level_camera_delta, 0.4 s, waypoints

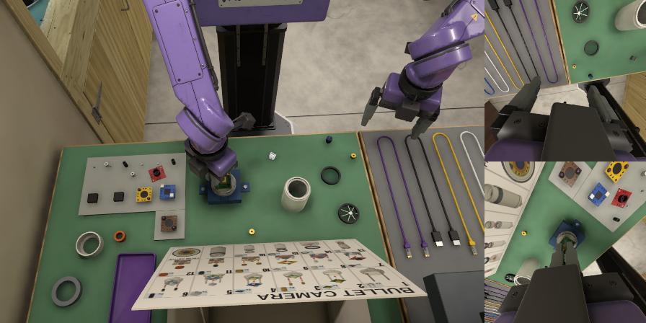R -60 683 322, 0 100 0, -76 0 65, 8. L 314 622 413, 0 100 0, -94 0 33, 94. Base. Camera 796, 0 89 46, 100 0 0

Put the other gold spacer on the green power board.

R501501500500501499499 L500500499 B500500500
